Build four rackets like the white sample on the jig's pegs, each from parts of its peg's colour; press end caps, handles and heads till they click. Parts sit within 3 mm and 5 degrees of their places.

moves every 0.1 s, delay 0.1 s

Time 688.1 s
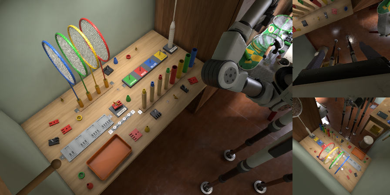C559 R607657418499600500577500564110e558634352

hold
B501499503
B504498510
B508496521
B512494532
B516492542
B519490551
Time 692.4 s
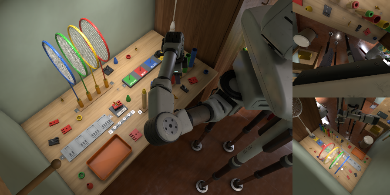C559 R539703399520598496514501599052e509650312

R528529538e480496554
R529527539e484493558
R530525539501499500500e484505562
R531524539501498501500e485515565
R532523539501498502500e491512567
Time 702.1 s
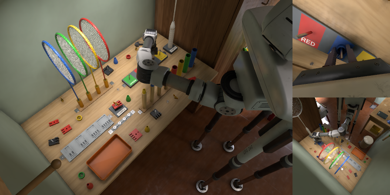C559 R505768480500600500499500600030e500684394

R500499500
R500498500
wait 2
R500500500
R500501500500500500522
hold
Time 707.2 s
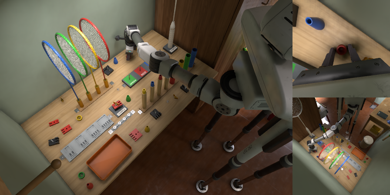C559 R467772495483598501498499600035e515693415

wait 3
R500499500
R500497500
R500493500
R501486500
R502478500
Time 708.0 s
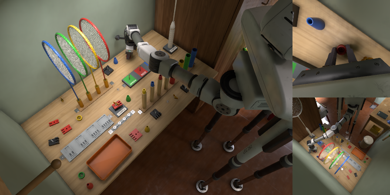C559 R467771495483598501498499600030e514692415

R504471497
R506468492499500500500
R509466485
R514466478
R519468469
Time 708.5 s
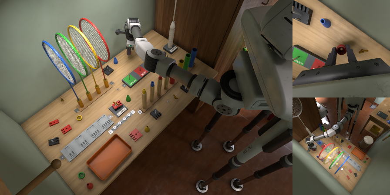C559 R470757492482598500499500600030e508682408

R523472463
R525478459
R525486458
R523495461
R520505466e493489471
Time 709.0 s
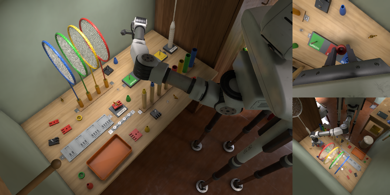C559 R481744474481598500499499600031e498668385

R515513475
R510518485
R505518492
R502514497
R500507499
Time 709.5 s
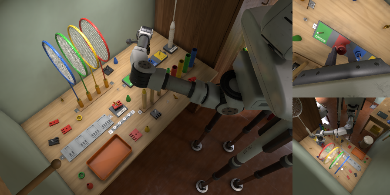C559 R488749462482598500499500600030e495667376

R500503500
hold
hold
hold
R501505501
R501510501
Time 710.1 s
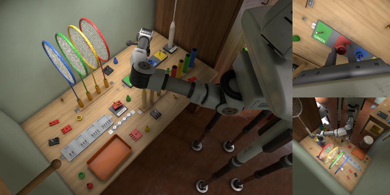C559 R488752462482598500499500600030e495668376

R500513500
R500513500
R500517500
R500522501
R500525500
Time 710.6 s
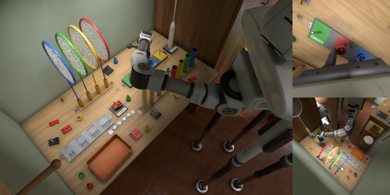C559 R488758462482598500499500600030e495671377

R500524500
R500519500
R499515500
R499513500
R499516500
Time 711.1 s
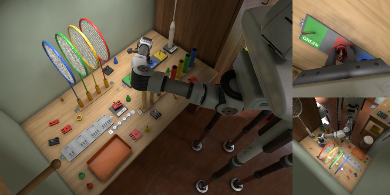C559 R488767462482598500499500600030e495677379

R499517500
R499516500500500499500
hold
hold
R500508500
R500504500
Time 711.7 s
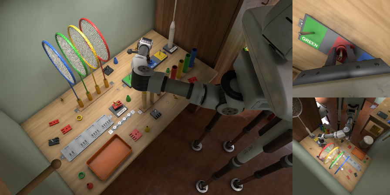C559 R488768462482598500499500600030e495677379

R500501500
R501498500
hold
hold
hold
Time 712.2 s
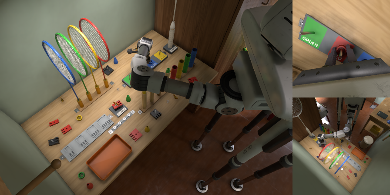C559 R488767462482598500499500600030e495677379

hold
R500500501500500500510
R500500501500500500509
hold
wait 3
R500498499
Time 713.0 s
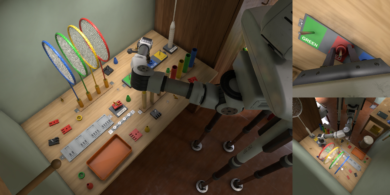C559 R488768463482598500499500600039e495677379

R500492499
R499486500
R497488500
R494495499
hold
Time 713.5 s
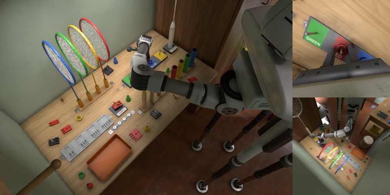C559 R488763462482598500499500600039e495674378

hold
hold
R500500501500500500483
hold
R500500500
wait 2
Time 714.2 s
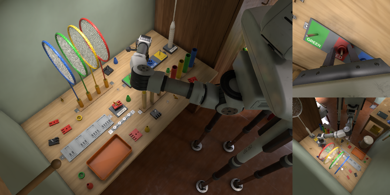C559 R487763462482598500499500600036e495674378

hold
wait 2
R500501500
R500503500
R500505500
R500506500
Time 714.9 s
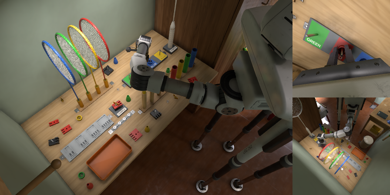C559 R487764462482598500499500600022e495675378

R499507500
R499511500
R499514500
R498517500
R498519500
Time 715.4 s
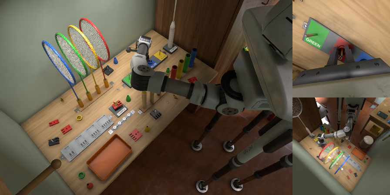C559 R487765462482598500499500600022e495676378

hold
hold
R498507500
R498497500500500500530
R498495500
hold
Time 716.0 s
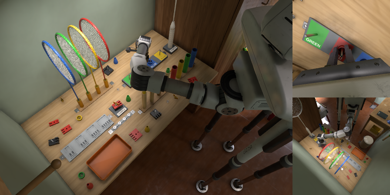C559 R487764462483599499499501600022e495675378

hold
hold
R500500500
hold
hold
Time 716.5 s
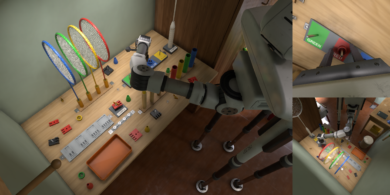C559 R486763462482598500499500600052e495675378

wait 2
R501496500
R501491500
R501483498500500501500
R499478495500501502500
R494475487500502503500
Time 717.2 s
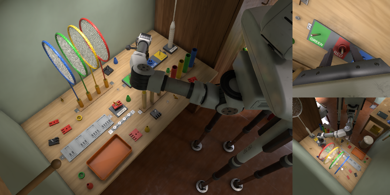C559 R487758462481598500499500600052e495672377

R486476478500503504500
R478479468500504505500
R472483462500504506500
R467488458500504506500
R465492456500504506500
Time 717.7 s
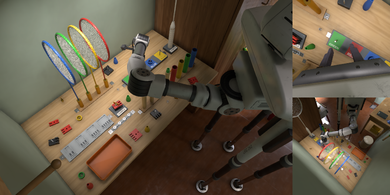C559 R477747448473596501505500600052e494663364

R465496455500504505500
R465498456500504505500
R464500457501504505500
R464501457501504506500
R463501457501504505500
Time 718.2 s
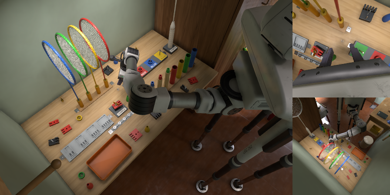C559 R459746425464593505512500599052e496658342

R463502458500503505500
R462503458500503505500
R462504459501503505500
R461504459501503504500
R461505460501503504500
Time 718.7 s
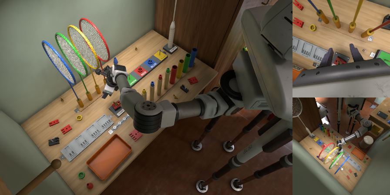C559 R439747403457590508518500598052e500659325

R461506461501503504500
R460507462501503503500
R460510464500502503500
R461514468500502503500
R465518476
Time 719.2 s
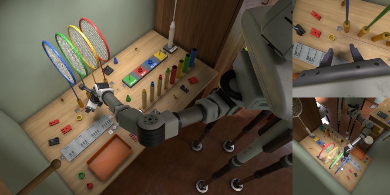C559 R419751384452587511523500597052e503665316

R470521484
R478522493
R484520499500500501500
R490515501
R494510502
